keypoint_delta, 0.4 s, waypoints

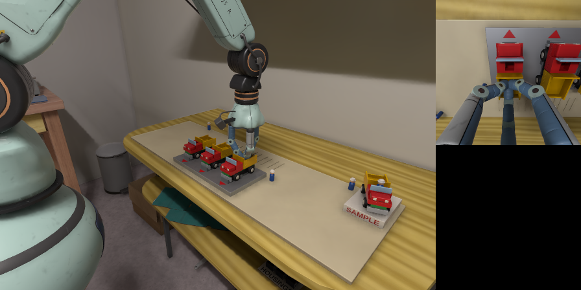R 69 307 613, 0 100 1, -20 -1 98, 0, tips 0 -6 148, 7 4 147, -7 4 148. Base. Camera 384, -1 41 91, 100 2 0

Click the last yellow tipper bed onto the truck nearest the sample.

R500513500503501484496501516t500519489i478487484m524486482 B499500500
